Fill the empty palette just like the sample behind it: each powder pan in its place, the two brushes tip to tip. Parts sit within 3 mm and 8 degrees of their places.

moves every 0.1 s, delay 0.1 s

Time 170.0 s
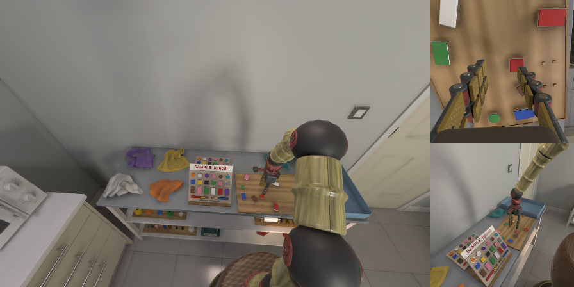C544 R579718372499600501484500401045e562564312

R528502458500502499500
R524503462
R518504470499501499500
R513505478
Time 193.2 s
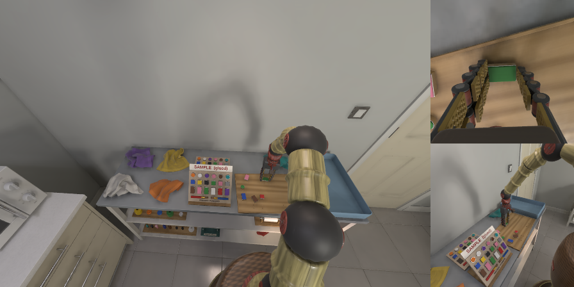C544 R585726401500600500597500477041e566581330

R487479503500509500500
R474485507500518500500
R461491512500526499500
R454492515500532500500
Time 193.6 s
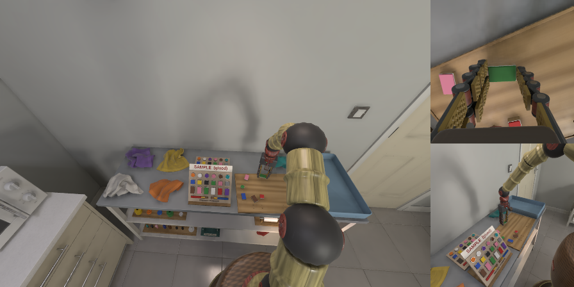C544 R578720404500600500592500460041e563578330

R450494515500535500500
R450495513500536501500
R450496512501536501500
R450496512501536501500
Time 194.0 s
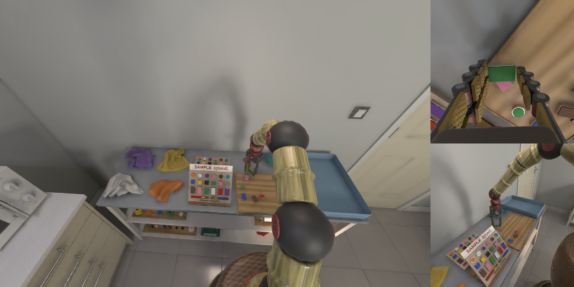C544 R558719410500600499560499420041e553578332

R449497511500537500500
R448498511500536500500
R448498511501532501500
R449499509501526501500
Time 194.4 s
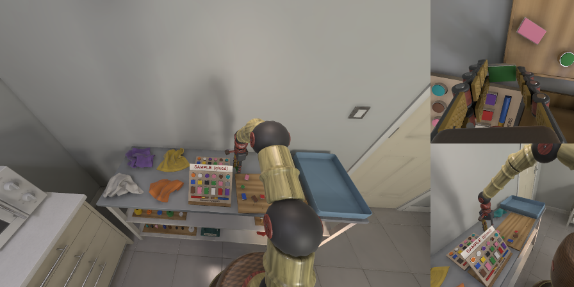C544 R534718416501600500507500400041e540581335

R450499508501515501500
R449500508500506501500
R449501507
R449503506
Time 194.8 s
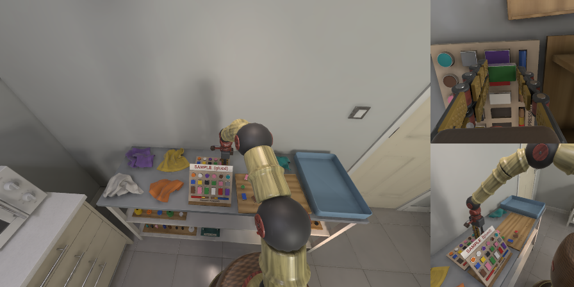C544 R513719419500600499493499400041e529585337

R452503505
R457504504
R467504503
R477504502
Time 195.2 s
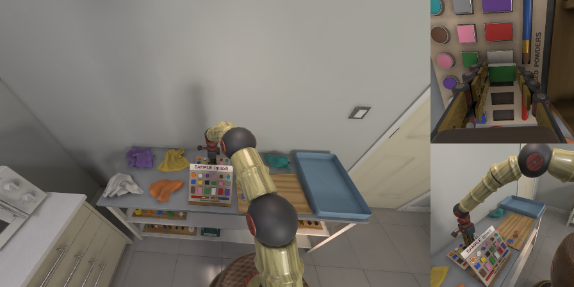C544 R495721422500600499493499400041e520591339

R489502500
hold
hold
hold
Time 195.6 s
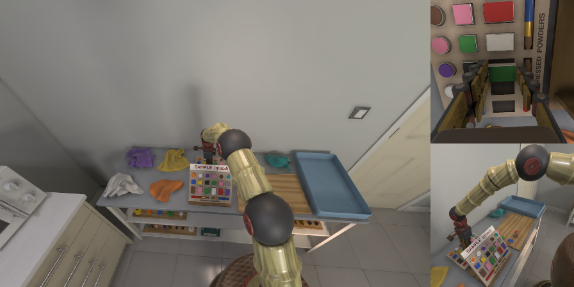C544 R492722422500600500493500400041e518592339

hold
hold
R502499500
hold
hold
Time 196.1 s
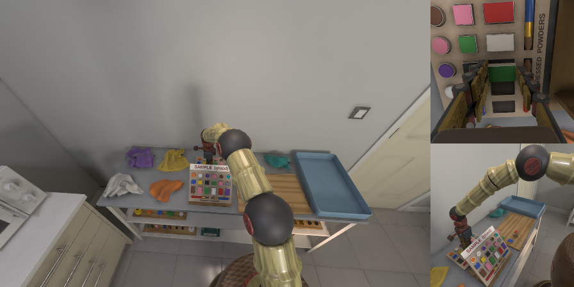C544 R492722422500600500493500400041e518592339

hold
R501504499
R501509500
R502511499
R502508500
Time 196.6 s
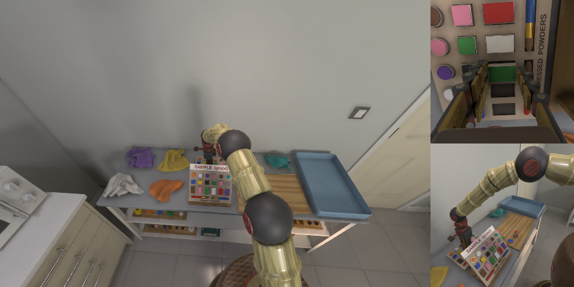C544 R492725422500600499493499400041e518594341

R501503499501500500500
hold
hold
hold
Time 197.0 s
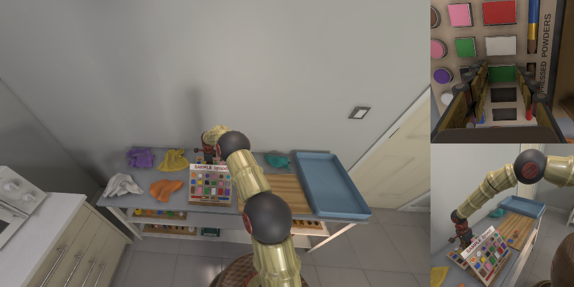C544 R492727422500600500493500400041e517595341

R501499500500500500510
R501499499500500500504
hold
hold
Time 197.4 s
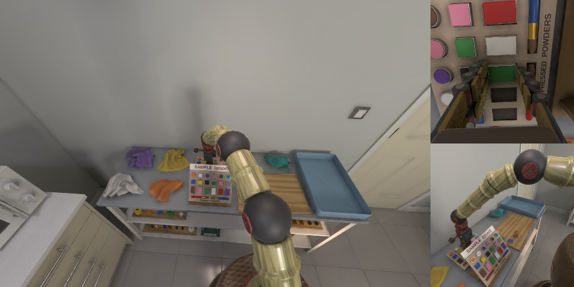C544 R492727422500600500493500400041e517595341

hold
hold
hold
R501488499
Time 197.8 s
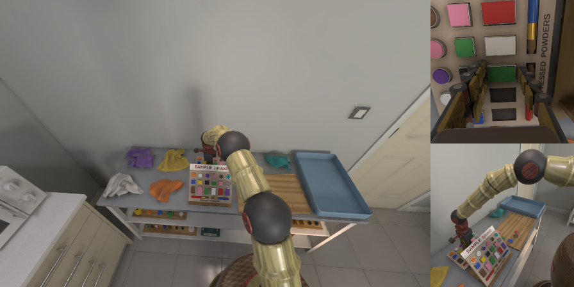C544 R492727422500600500493500400045e517595341

R503478499
R514476498500501500500
R529483495500503500500
R543489494500506500500
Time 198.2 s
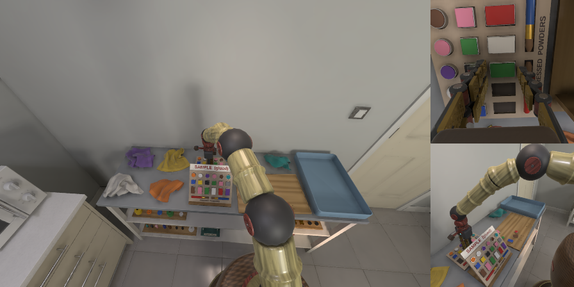C544 R496721421500600500492500400045e521589338

R551490493500507500500
R554492490499507500500
R554494488500507500500
R553496486500507500500
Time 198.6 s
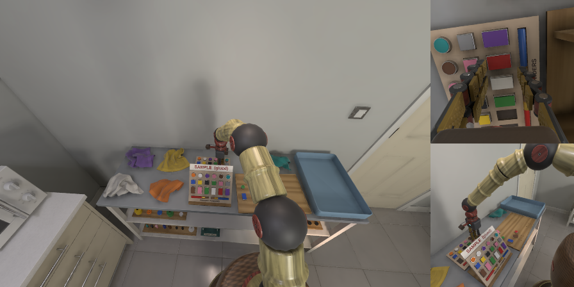C544 R516717418500600500483500402045e532582335

R553497485500508499500
R553499483499508499500
R552500482499507499500
R548502482500507500500
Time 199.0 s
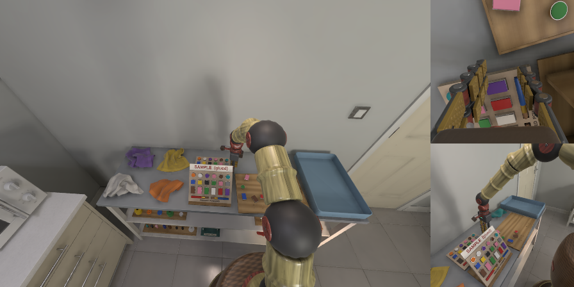C544 R538717412500600500472500404045e543578332

R543504482500506500500
R534504485500505499500
R523505488
R511503493500502499500
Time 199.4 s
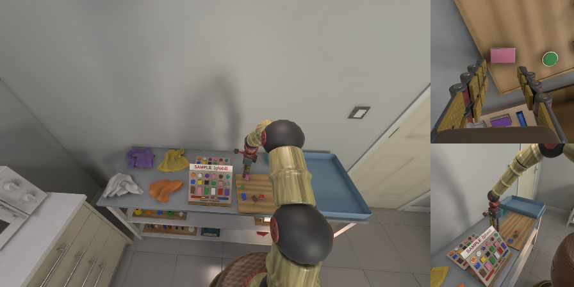C544 R553719406499600500465500406045e549576330

hold
hold
hold
hold
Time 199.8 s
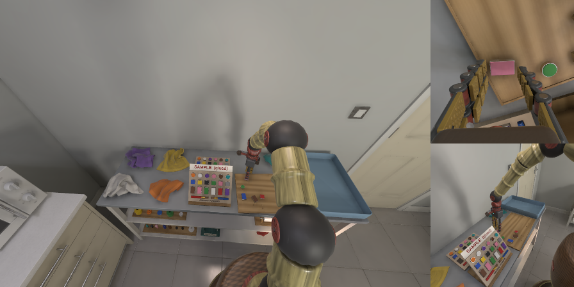C544 R556720405500600500463500407045e551576330

hold
hold
R499498499
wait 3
R500503499500499500505
R500508498
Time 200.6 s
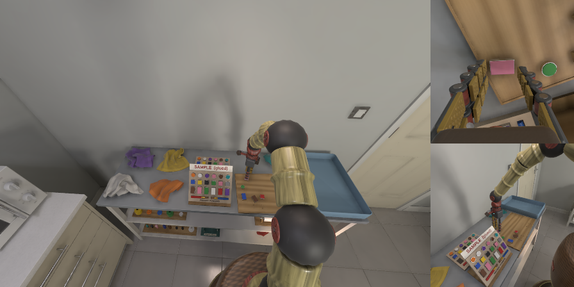C544 R556720405500600500463500407045e551577330

R500511498
R500510499
R500510499
R500509499
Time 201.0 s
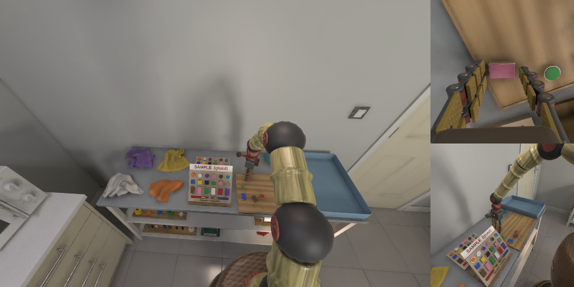C544 R556725405500600500464500407050e551580332

R500504499
R499500499
hold
hold
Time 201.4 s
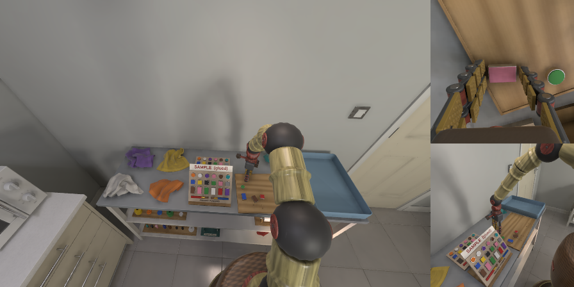C544 R556727405500600500464500407050e551581333

R500498499500500500486
hold
hold
hold
hold
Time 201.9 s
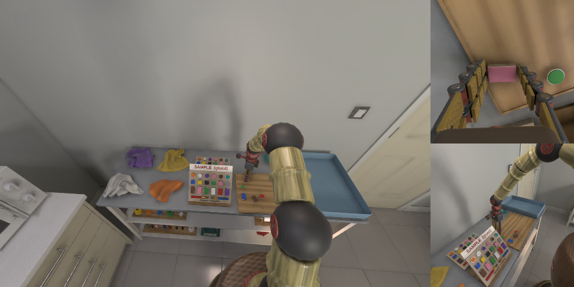C544 R556727405500600500464500407042e551581333

hold
R500497499
R500488499500500500494
R498478500
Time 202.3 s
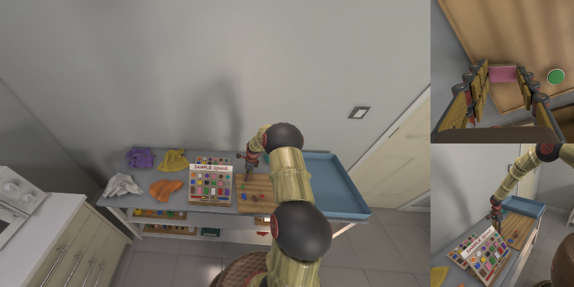C544 R556727405500600500464500407041e551581333

R488478505500499500500
R476485511500497500500
R463491519500495500500
R455493522500494500500
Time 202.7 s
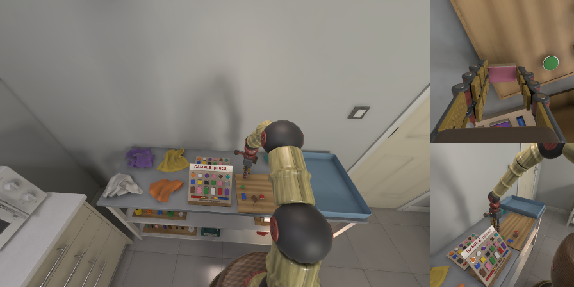C544 R549720409500600500466500406041e546578333

R450494521500494500500
R449495519500494500500
R449496516501494501500
R449497514501494501500
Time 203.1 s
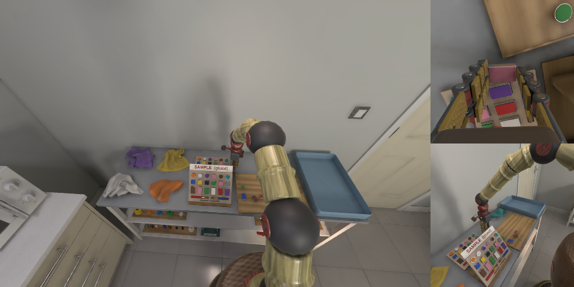C544 R529718417501600499475500403041e535583336

R449498511501494501500
R448499509500494501500
R447501506500494501500
R447502504501494500500
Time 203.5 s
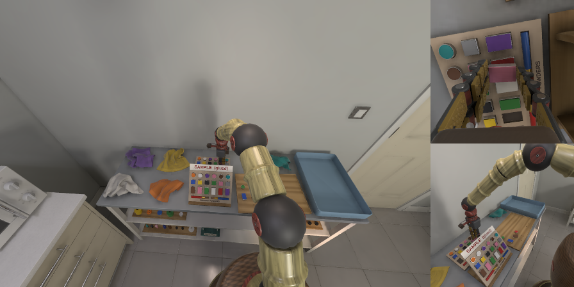C544 R507718422500600499484499401041e524588339

R450504501501494500500
R456504499500494501500
R466505499500496501500
R477505499501497501500
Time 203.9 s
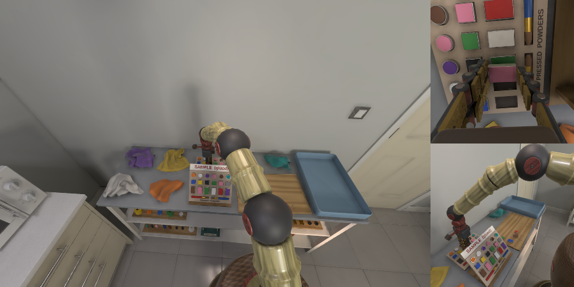C544 R487720423501600500492500400041e514593340

R489503498
R497499499
hold
hold
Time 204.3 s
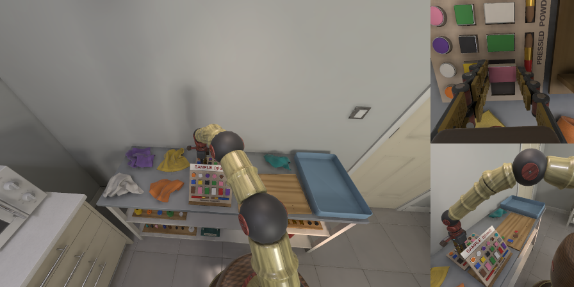C544 R482722423500600500494500400041e513594340

hold
hold
R502498499
hold
hold
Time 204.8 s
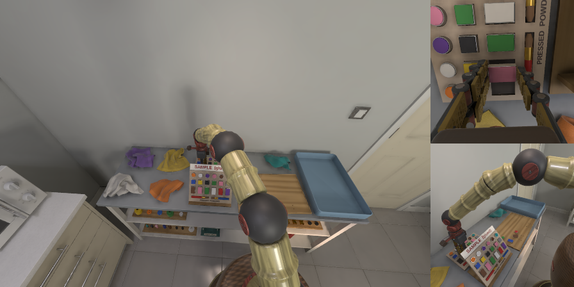C544 R482722423500600500494500400041e513594340

R502498499
hold
hold
R501504499
R501510499
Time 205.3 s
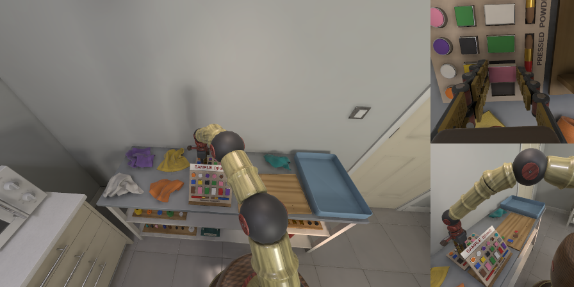C544 R482722423500600500494500400041e513594340

R501512499
R501508500
R502504499
hold
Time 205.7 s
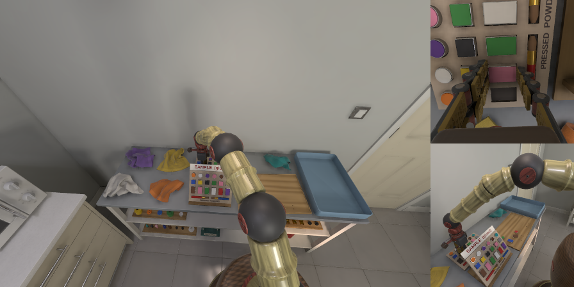C544 R482727423500600500494500400041e512597341

hold
hold
R501499499500500500510
R501499499500500500504
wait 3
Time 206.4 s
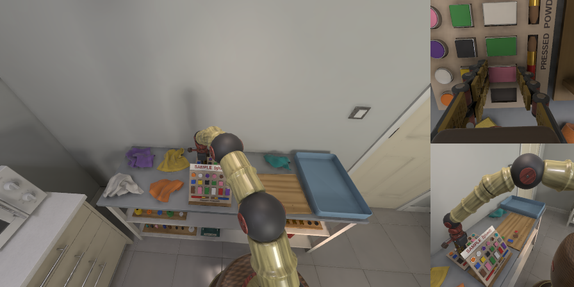C544 R482727423500600500494500400044e512598341

hold
hold
hold
R501488499
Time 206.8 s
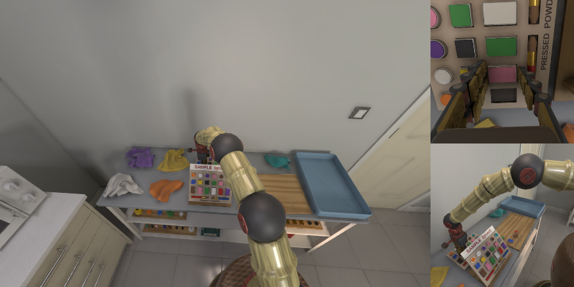C544 R482727423500600500494500400045e512597341

R503478500
R514477502500499500500
R529486502499497500500
R543491504499495500500
